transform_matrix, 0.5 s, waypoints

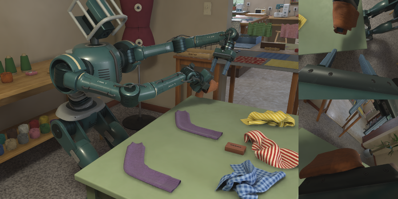R 539 293 904, 27 85 -45, 57 24 78, 4. L 528 398 955, -14 -45 -88, -95 30 0, 70. Base. Camera 1035 -1054 1362, -51 78 -35, 84 54 -2
right matrix: -0.776 0.573 0.265 0.539 0.468 0.240 0.850 0.293 0.423 0.784 -0.454 0.904; gripper: 0.004
left matrix: -0.264 -0.954 -0.144 0.528 -0.841 0.300 -0.450 0.398 0.473 0.002 -0.881 0.955; gripper: 0.070
base: 0.000 0.000 0.000

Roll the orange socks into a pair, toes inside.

right matrix: -0.776 0.572 0.265 0.539 0.468 0.241 0.850 0.293 0.422 0.784 -0.455 0.903; gripper: 0.000
left matrix: -0.264 -0.954 -0.144 0.528 -0.841 0.301 -0.450 0.398 0.473 0.002 -0.881 0.955
